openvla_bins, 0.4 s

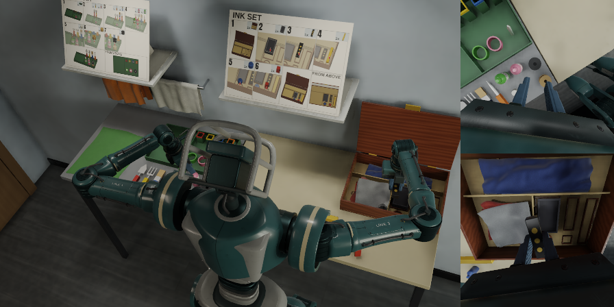R 599 119 1658, 14 65 75, 97 6 -24, 21. L -153 54 1764, 39 57 72, 36 63 -69, 31. Base. Camera 1512, -15 -65 -75

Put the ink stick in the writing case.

174 136 125 132 147 150 36 128 128 128 128 128 128 71 128 128 128
